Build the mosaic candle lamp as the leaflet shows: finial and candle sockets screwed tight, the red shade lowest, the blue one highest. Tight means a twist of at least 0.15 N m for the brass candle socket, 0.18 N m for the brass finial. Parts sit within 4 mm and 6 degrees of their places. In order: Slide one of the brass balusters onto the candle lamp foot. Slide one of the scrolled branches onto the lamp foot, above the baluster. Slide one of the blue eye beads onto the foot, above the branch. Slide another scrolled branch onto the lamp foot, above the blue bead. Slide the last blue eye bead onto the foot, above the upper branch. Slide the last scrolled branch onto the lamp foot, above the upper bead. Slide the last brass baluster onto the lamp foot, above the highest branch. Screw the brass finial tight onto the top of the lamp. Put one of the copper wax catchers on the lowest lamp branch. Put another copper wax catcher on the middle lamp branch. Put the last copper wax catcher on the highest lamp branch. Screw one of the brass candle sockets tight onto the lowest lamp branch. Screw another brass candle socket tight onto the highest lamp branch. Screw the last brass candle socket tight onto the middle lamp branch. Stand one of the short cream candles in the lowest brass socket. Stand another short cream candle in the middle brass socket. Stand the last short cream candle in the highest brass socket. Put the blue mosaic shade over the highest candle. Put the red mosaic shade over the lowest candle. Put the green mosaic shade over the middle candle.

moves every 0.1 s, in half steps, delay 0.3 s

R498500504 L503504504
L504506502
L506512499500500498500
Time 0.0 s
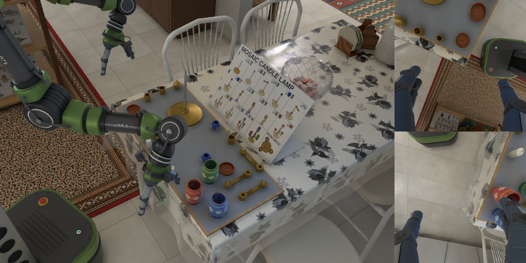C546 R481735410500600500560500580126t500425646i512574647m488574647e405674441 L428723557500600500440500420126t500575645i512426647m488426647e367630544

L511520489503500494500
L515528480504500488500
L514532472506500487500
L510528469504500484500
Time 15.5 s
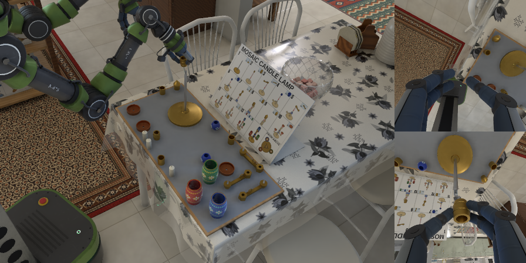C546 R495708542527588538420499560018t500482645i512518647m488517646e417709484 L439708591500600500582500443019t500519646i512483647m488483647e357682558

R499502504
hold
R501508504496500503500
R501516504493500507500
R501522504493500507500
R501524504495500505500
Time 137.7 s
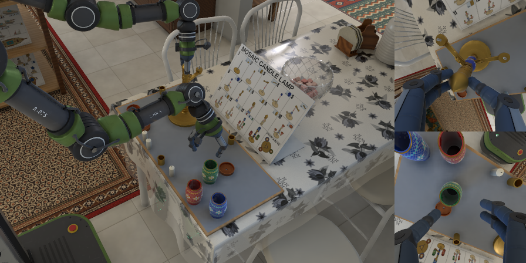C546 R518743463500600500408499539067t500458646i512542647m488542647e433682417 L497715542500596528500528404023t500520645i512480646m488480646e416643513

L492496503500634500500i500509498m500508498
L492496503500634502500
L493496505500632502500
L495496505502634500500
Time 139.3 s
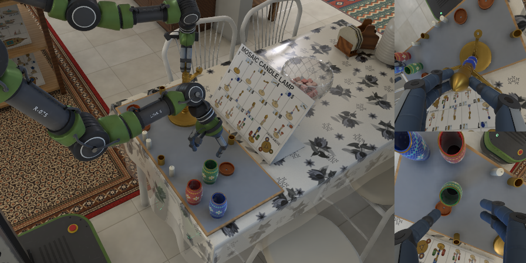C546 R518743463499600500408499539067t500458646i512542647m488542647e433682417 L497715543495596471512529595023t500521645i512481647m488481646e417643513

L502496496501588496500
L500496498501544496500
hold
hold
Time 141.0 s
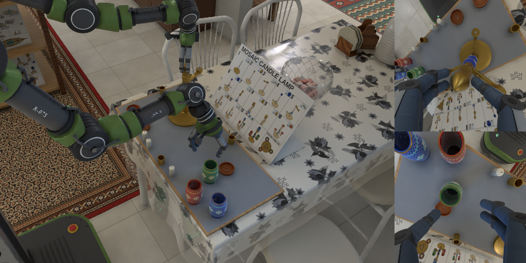C546 R518743463500600500408499539067t500458646i512542647m488542647e433682417 L497715543500596471501529596037t500527646i512473647m488474647e416644512

L491496495500368500500
L491496495500366502500
L491498495500366502500
L493496495500368502500
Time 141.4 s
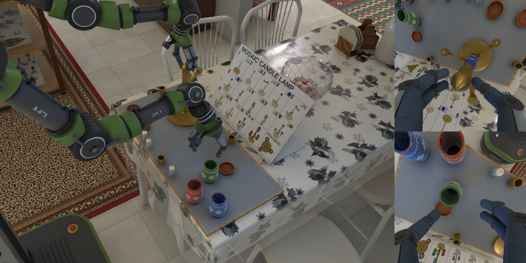C546 R518743463499600500408499539067t500458646i512542647m488542647e433682417 L497715543520596480431528566038t500528646i512473647m488473647e417642513

L493496493500368502500
L495496493500368500500
L495498493500366500500
L495498495500366500500
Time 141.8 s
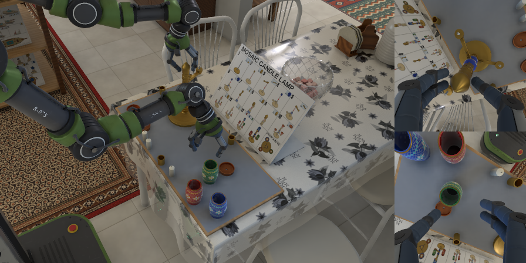C546 R518743463500600500408499539067t500458646i512542647m488542647e433682417 L497715542528596501404528495038t500528646i512473647m488473647e418640513

L497496496500366500500
L499496496500368500500
L499498496498368500500
L500498498498366500500
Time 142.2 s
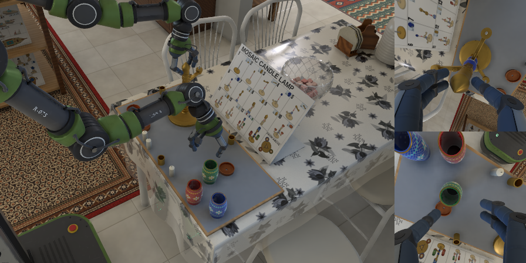C546 R518743463500600500408499539067t500458646i512542647m488542647e433682417 L497715542518596522438528426038t500528646i512473647m488473647e417641513

L500498500498366500500
L500498500500366500500
L500498500500368500500
L500498500500368498500
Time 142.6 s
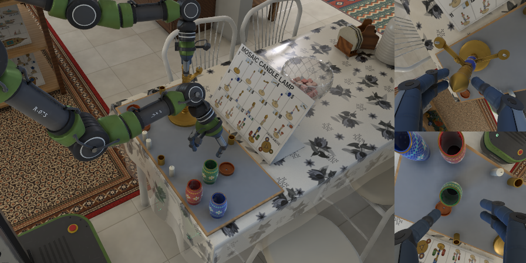C546 R518743463500600500408499539067t500458646i512542647m488542647e433682417 L497715542496596527512528405038t500528646i512473647m488473647e417642513

L500498502500368498500
L500498502502374498500
L500496502500412498500
L498498500500456498500
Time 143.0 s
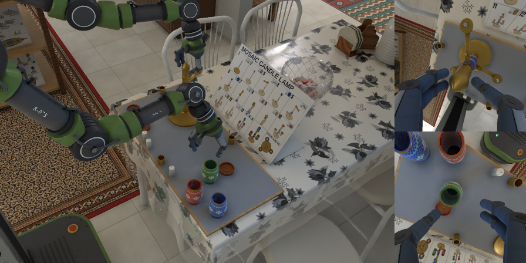C546 R518743463500600500408499539067t500458646i512542647m488542647e433682417 L497715542477596516577528443038t500528646i512473647m488473647e416643513

hold
hold
hold
hold
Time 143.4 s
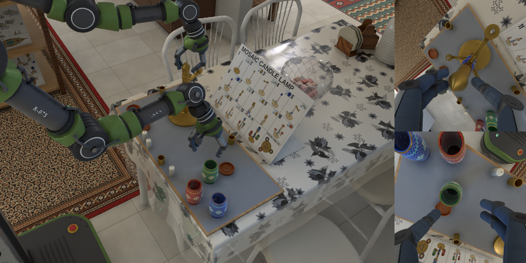C546 R518743463500600500408499539067t500458646i512542647m488542647e433682417 L498715543473596503595527486038t500528646i512473647m488473647e415644513

hold
L494496497
L492496497
hold
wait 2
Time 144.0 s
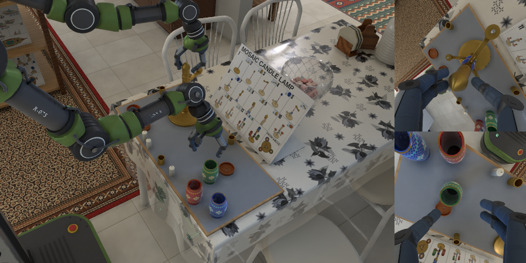C546 R518743463500600500408499539067t500458646i512542647m488542647e433682417 L498715542473596503595527487038t500528646i512473647m488473647e415645513

Lt500495500i500505500m500505500
Lt500494500i500506500
Li500506500m500505500
Lt500494500i500506500m500506500
Lt500494500i500506500m500505500
Lt500499500i500501500m500506500
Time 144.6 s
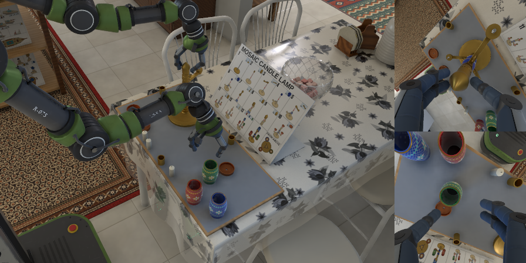C546 R518743463500600500408499539067t500458646i512542647m488542647e433682417 L497715542473596503595528487031t500524646i512476647m488476647e415646513

Lt500496498i500504498m500503499
L496498499500504500500t500491496i500508497m500506497
L496498498500530500500t500485494i500512496m500509496
L495498495500564500500m500510496
L493496495500596500500
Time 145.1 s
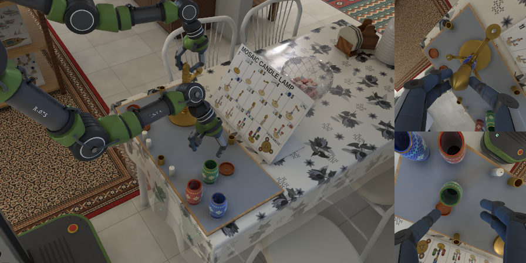C546 R518743463500600500408499539067t500458646i512542647m488542647e433682417 L497715542473596503595528486025t500522646i512479647m488480647e415646513

L493496495500618500500
L491496495500628500500m500509497
L491496495498632500500
L490496497498634500500
